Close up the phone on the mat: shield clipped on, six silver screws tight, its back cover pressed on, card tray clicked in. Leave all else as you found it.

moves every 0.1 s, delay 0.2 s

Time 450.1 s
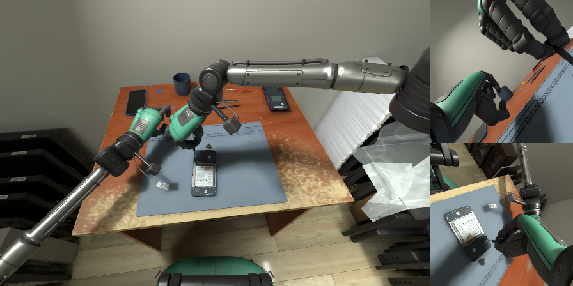C552 R486599325511597523409519464000t516536625i521549623m504552623r491533567l481534562e577529296 L463605355525564573463576447011t517471606i518435608m507456574r490460566l479461560e403586233 E500544

R499500500500513500500
R500500500500513500500
R500500500500513500500
R499499501500513500500
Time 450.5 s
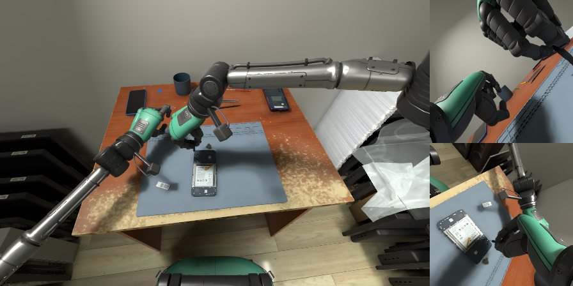C552 R486599326516597520404519482000t516536625i521549623m504552623r491533567l481534562e577527296 L463605355525564573463576447011t517471606i518435608m507456574r490460566l479461560e403586233 E500544

R499500501500513500500e497491501
R499500500500513500500
R499500500500514500500
R499500500500514500500
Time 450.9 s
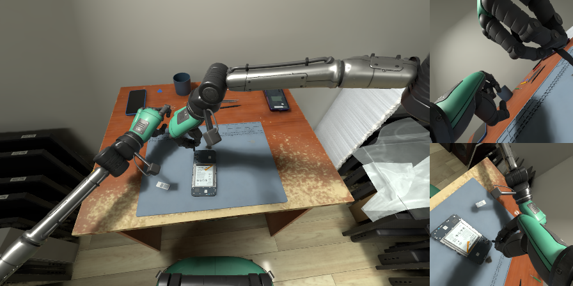C552 R486599326520597516402519502000t516536625i521549623m504552623r491533567l481534562e577524296 L463605355525564573463576447011t517471606i518435608m507456574r490460566l479461560e402586233 E500544

R500500500500513500500
R500500500500513500500
R500500501500513500500
R499500501500513500500
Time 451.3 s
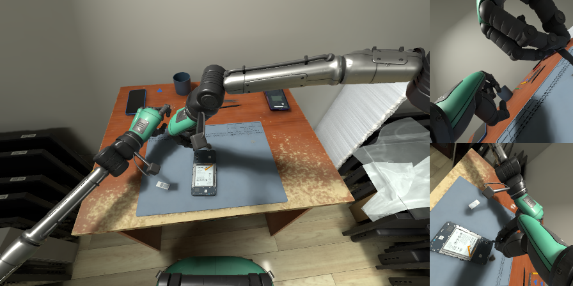C552 R486599325522597512404519521000t516536625i521549623m504552623r491533567l481534562e576522296 L463605355525564573463576447011t517471606i518435608m507456574r490460566l479461560e402585233 E500544

R499500500500513499500
R499500500500512499500
R500500500500509500500
R500500501500505500500
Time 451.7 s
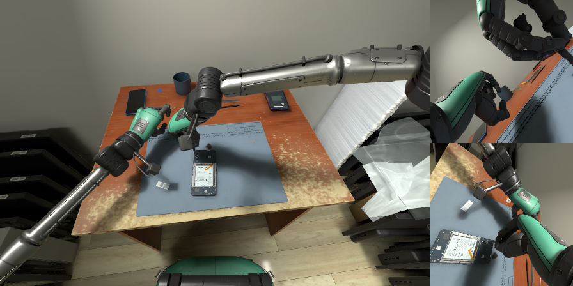C552 R485599326524597508409520536000t516536625i521549623m504552623r491533567l481534562e574521296 L463605355525564573463576447011t517471606i518435608m507456574r490460566l479461560e402585233 E500544

hold
hold
hold
R500499500500501500500
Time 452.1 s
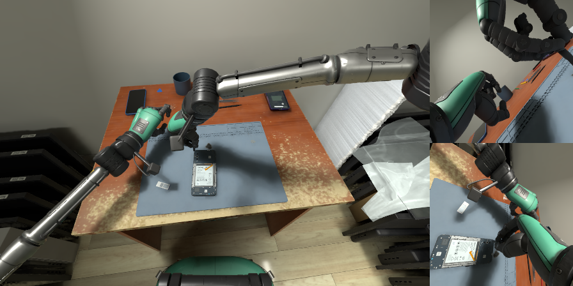C552 R485599326525597507411520542000t516536625i521549623m504552623r491533567l481534562e574521296 L463605355525564573463576447011t517471606i518435608m507456574r490460566l479461560e402586233 E500544

R500498500
R500497500500498500500
R501497499500492500500
R501498499500483500500e504500499
R502499499500473500500
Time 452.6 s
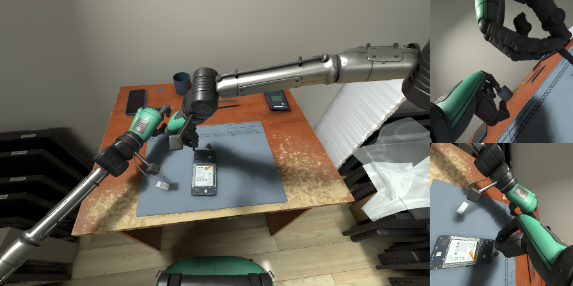C552 R485598326525597508410520539000t516537625i521549623m504552623r491533567l481534562e574521296 L463605354525564573463576447011t517471606i518435608m507456574r490460566l479461560e402585233 E500544

R502500498500463500500
R502500498500455501500
R503500499500450501500
R503500499501449500500e495518501
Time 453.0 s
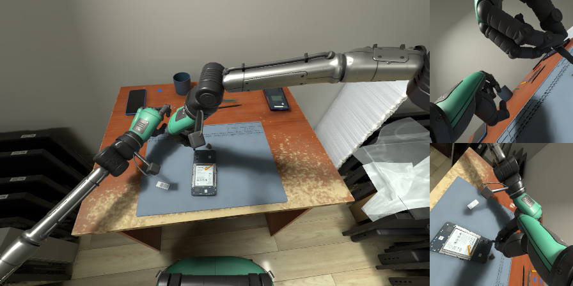C552 R486598325520597516402520502000t516537625i521549623m504552623r491533567l481534562e577525296 L463605355525564573463576447011t517471606i518435608m507456574r490460566l479461560e402585233 E500544

R503500499501448500500
R503500500500448500500
R503500501500449500500e477511504
R503500501500450500500
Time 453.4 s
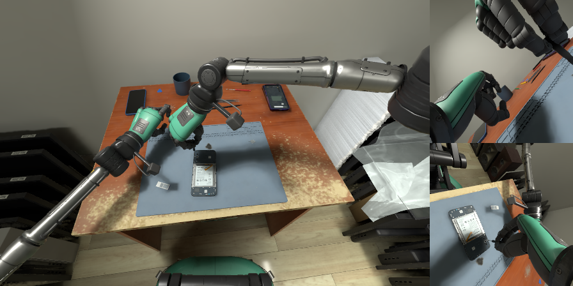C552 R486598325502597526430520431000t516537625i521549623m504552623r491533567l481534562e573533296 L462605354525564573463576447011t517471606i518435608m507456574r490460566l479461560e402585233 E500544

R502499501500457500500
R502501501500467500500e479500503
R501500501501483500500
R501499501501496500500
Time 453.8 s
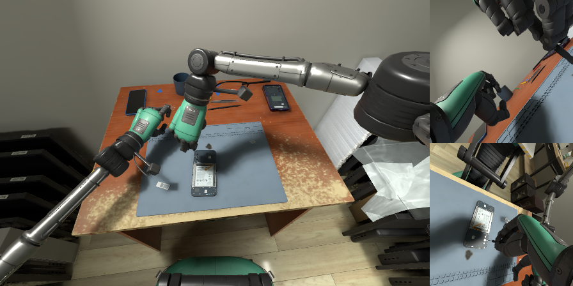C552 R487598326488597522476519405000t516537625i521549623m504552623r491533567l481534562e564535298 L463605355525564573463576447011t517471606i518435608m507456574r490460566l479461560e403586233 E500544

R500500500500505500500
R500500500500508499500
R499501499500508499500
R499500499500506500500
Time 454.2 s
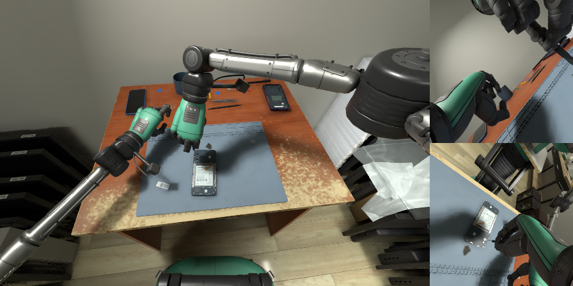C552 R487598326487597522481519404000t516537625i521549623m504552623r491533567l481534562e564534298 L463605354525564573463576447011t517471606i518435608m507456574r490460566l479461560e402585233 E500544

hold
R501500500500502500500
hold
hold
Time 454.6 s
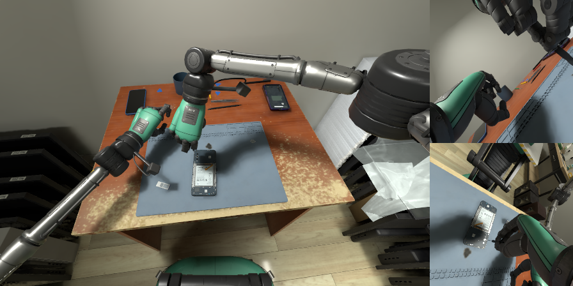C552 R487598326489597523474520405000t516537625i521549623m504552623r491533567l481534562e565534298 L463605354525564573463576447011t517471606i518435608m507456574r490460566l479461560e402585233 E500544

hold
R500500500500501500500
R500501500500502500500
R500501500500503500500
hold
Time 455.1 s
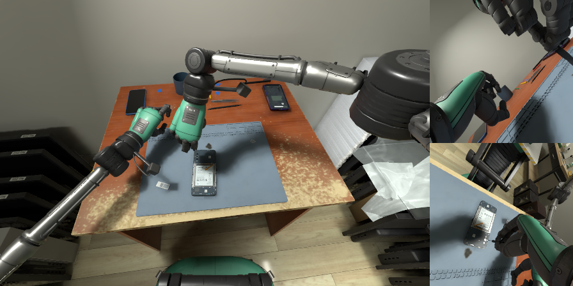C552 R487599326489597523473520406000t516537625i521549623m504552623r491533567l481534562e565534298 L463605354525564573463576447011t517471606i518435608m507456574r490460566l479461560e402585233 E500544

R499500500
R499501500
hold
hold
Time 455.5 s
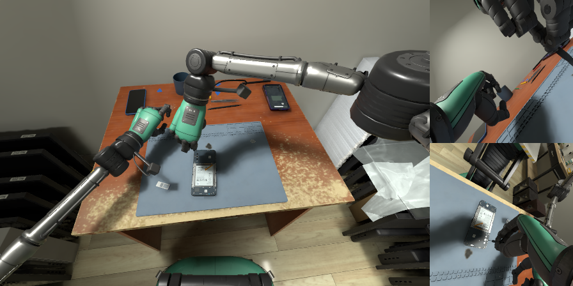C552 R487599326490597523471520406000t516537625i521549623m504552623r491533567l481534562e565534298 L463605354525564573463576447011t517471606i518435608m507456574r490460566l479461560e402585233 E500544

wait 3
R500501500
R500501500500501500500
R500501500500504500500
R500500499500508500500
R500500499500512500500
R499500499500515500500
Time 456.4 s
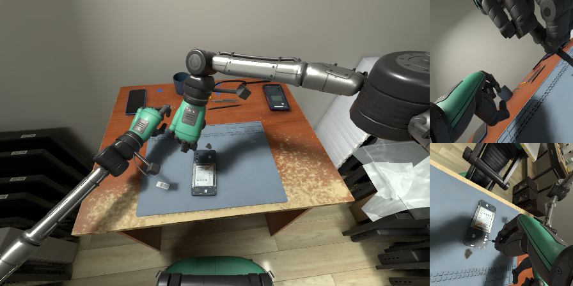C552 R487599326490597524468520407000t516537625i521549623m504552623r491533567l481534562e566534298 L463605355525564573463576447011t517471606i518435608m507456574r490460566l479461560e402585233 E500544

R499501499500517500500
R499501499500517500500e509496499
R499500499500516500500
R499500500500516500500
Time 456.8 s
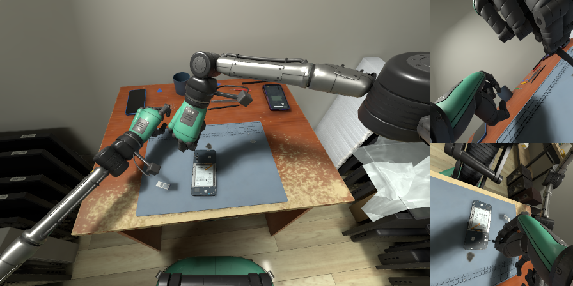C552 R486599326496597526449520416000t516537625i521549623m504552623r491533567l481534562e570534297 L463605354525564573463576447011t517471606i518435608m507456574r490460566l479461560e402585233 E500544

R499500500500517500500
R499500500500517500500
R500500500500517500500
R499500500500516501500e507494499
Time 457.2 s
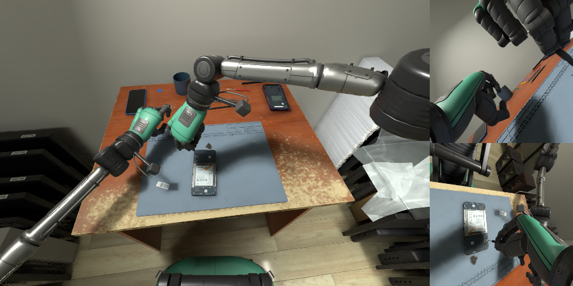C552 R486599326502597526431520430000t516537625i521549623m504552623r491533567l481534562e573533296 L463605355525564573463576447011t517471606i518435608m507456574r490460566l479461560e402585233 E500544

R499500500500516501500
R499500500500517500500
R499500500500517500500
R499500500500516500500
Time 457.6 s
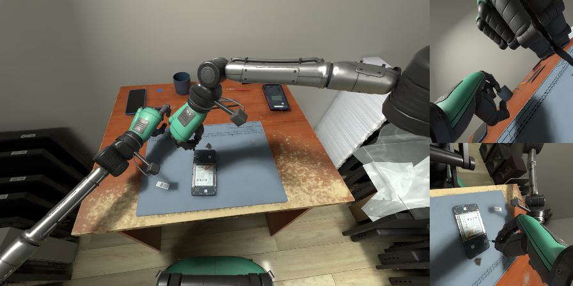C552 R486599326507597525417520448000t516537625i521549623m504552623r491533567l481534562e575530296 L463605354525564573463576447011t517471606i518435608m507456574r490460566l479461560e402585233 E500544

R500500500500514500500
R500500500500511500500
R500500500500506500500
hold
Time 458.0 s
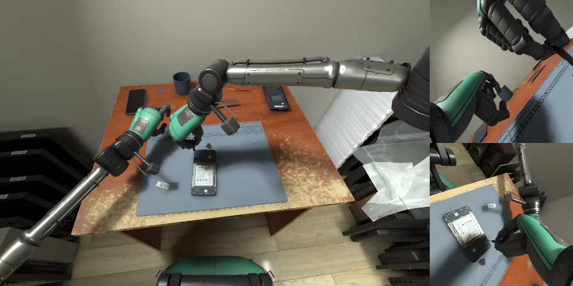C552 R486599326513597523408520467000t516537625i521549623m504552623r491533567l481534562e577528296 L463605354525564573463576447011t517471606i518435608m507456574r490460566l479461560e402585233 E500544

hold
R500500500500504500500
R499500500500509500500e500493500
R499500500500514500500
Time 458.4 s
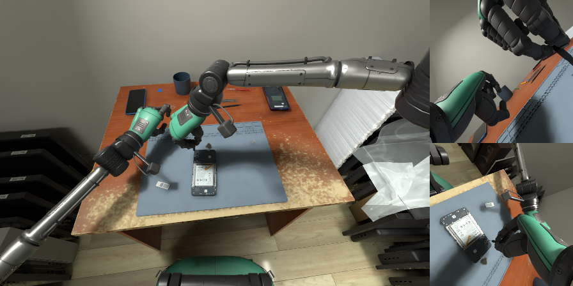C552 R486599325514597522406520472000t516537625i521549623m504552623r491533567l481534562e577528296 L463605354525564573463576447011t517471606i518435608m507456574r490460566l479461560e402585233 E500544

R499500500500517500500
R499501500500518500500
R499500501500518500500
R499500501500518500500
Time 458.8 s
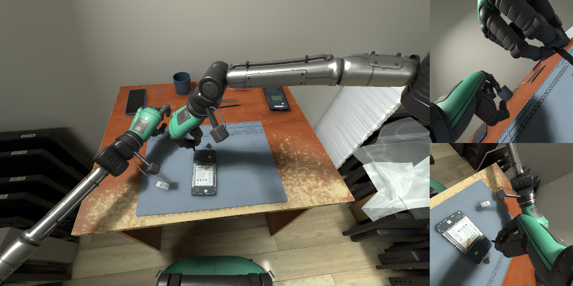C552 R486599325518597518402520493000t516537625i521549623m504552623r491533567l481534562e577524296 L463605354525564573463576447011t517471606i518435608m507456574r490460566l479461560e402585233 E500544

R499500501500519500500e497490500
R499500501500519500500
R499500500500518500500
R500500500500518500500
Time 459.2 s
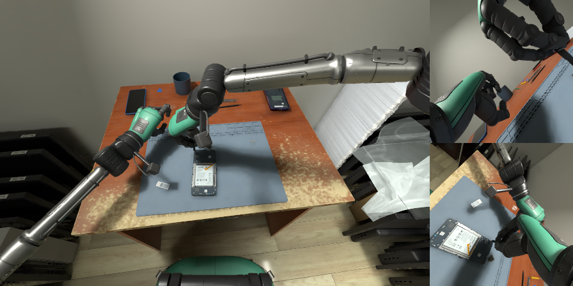C552 R486599326522597514403520515000t516537625i521549623m504552623r491533567l481534562e575521296 L463605354525564573463576447011t517471606i518435608m507456574r490460566l479461560e402585233 E500544

R500500501500518500500
R499501501500519500500e493495501
R499500501500519500500
R499500501500518500500
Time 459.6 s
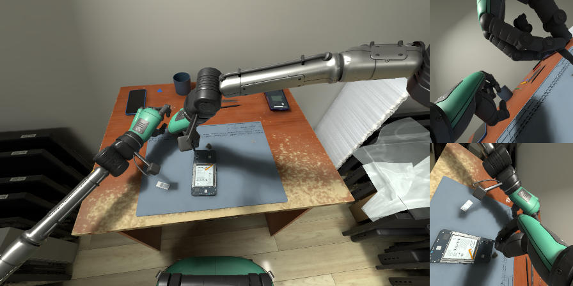C552 R486599326525597508410520539000t516537625i521549623m504552623r491533567l481534562e573520296 L463605355525564573463576447011t517471606i518435608m507456574r490460566l479461560e402585233 E500544

R499500501500518500500
R500500501500518500500
R500500501500519500500
R500501501500519500500e490499502
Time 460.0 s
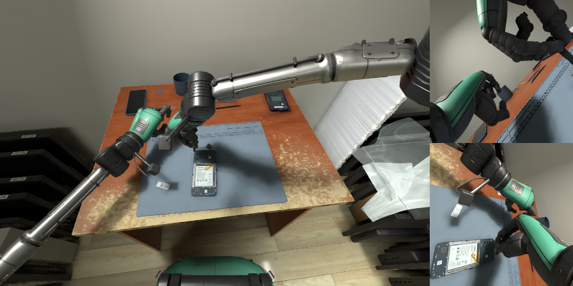C552 R485599326526597501423520560000t516537625i521549623m504552623r491533567l481534562e571520297 L463605355525564573463576447011t517471606i518435608m507456574r490460566l479461560e403586233 E500544

R500500501500518500500
R500500501500518500500
R499500501500518500500
R500501501500518500500
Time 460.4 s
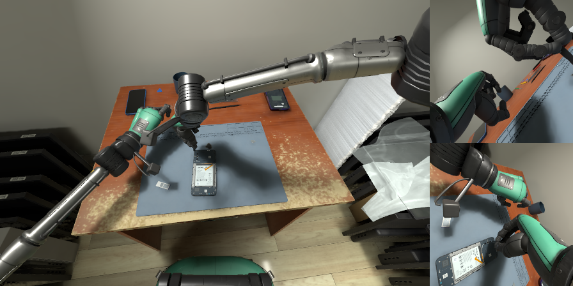C552 R485599326525597495441520578000t516537625i521549623m504552623r491533567l481534562e567519297 L462605354525564573463576447011t517471606i518435608m507456574r490460566l479461560e402586233 E500544

R500500501500518500500e489499501
R500500501500516500500
R500500501500512500500
R500501500500506500500
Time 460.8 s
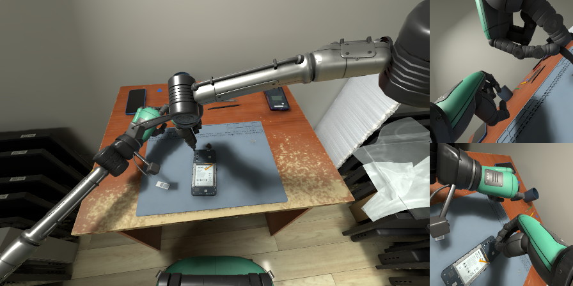C552 R485599327522597488465519591000t516537625i521549623m504552623r491533567l481534562e563519298 L463604354525564573463576447011t517471606i518435608m507456574r490460566l479461560e402585233 E500544

hold
hold
R501500500500505500500
R502500500499510500500
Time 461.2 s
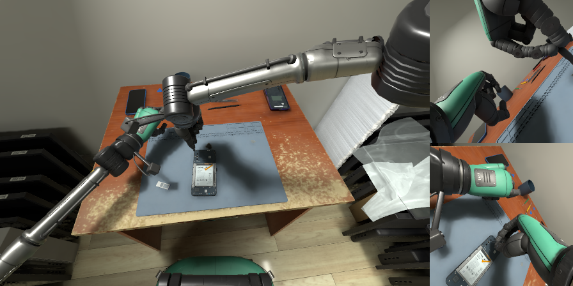C552 R485599327522597487470519593000t516537625i521549623m504552623r491533567l481534562e562519298 L463605354525564573463576447011t517471606i518435608m507456574r490460566l479461560e402585233 E500544

R501500500499515500500
R500500501500517500500
R500500501500519499500
R501500501500520499500e488500500
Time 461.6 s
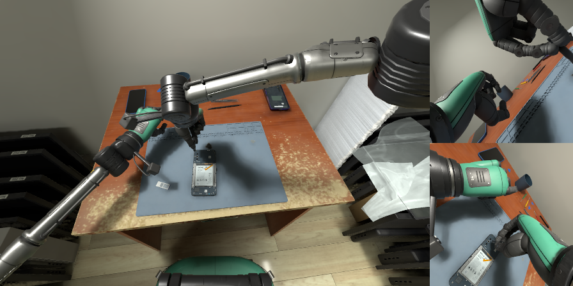C552 R485599327519597483487520597000t516537625i521549623m504552623r491533567l481534562e560520298 L463605355525564573463576447011t517471606i518435608m507456574r490460566l479461560e402585233 E500544

R500500501500520500500
R501500501500519500500
R501501501500519500500
R501500501500519500500
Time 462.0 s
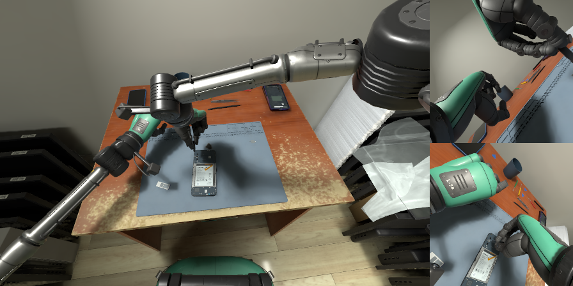C552 R485599327515597479511520597000t516537625i521549623m504552623r491533567l481534562e556521298 L463605355525564573463576447011t517471606i518435608m507456574r490460566l479461560e403586233 E500544

R501500501500520500500
R501500500500520500500e489502500
R501500500500519500500
R501500500500519500500
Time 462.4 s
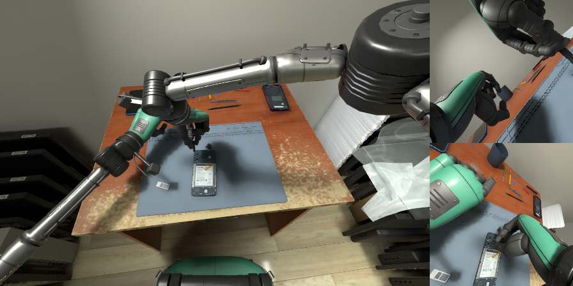C552 R486599327508597475537520591000t516537625i521549623m504552623r491533567l481534562e552523298 L463605355525564573463576447011t517471606i518435608m507456574r490460566l479461560e402586233 E500544

R501500501499520500500
R501500501500520499500
R501501500500519499500
R501501499500519500500e496515499
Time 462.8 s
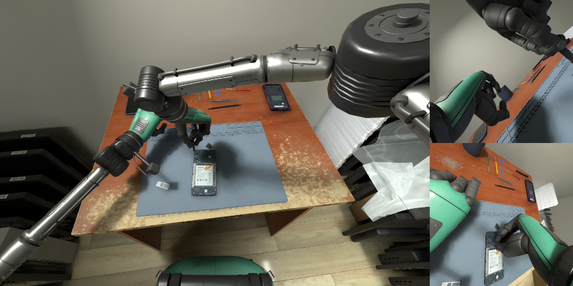C552 R486599328501597474560520577000t516537625i521549623m504552623r491533567l481534562e549525298 L463605354525564573463576447011t517471606i518435608m507456574r490460566l479461560e402585233 E500544

R501500500500519500500e497521499
R502501500499520500500
R502501500499520500500e496515499
R501500500500519500500
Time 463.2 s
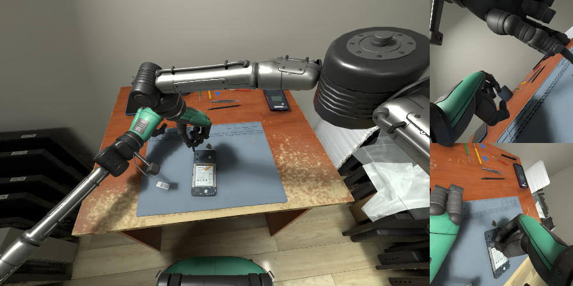C552 R486599328495597475579520558000t516537625i521549623m504552623r491533567l481534562e547531298 L463605355525564573463576447011t517471606i518435608m507456574r490460566l479461560e403586233 E500544

R501501500500516500500
R501500500500512500500
R501500500500507500500
hold
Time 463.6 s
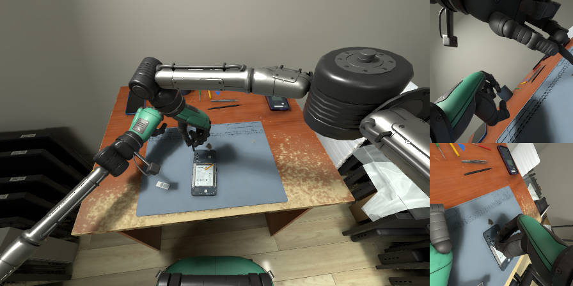C552 R486599328488596477591520537000t516537625i521549623m504552623r491533567l481534562e545534297 L463605354525564573463576447011t517471606i518435608m507456574r490460566l479461560e402585233 E500544

hold
R500499499500501500500
R501498499499501501500
R501497500499498501500
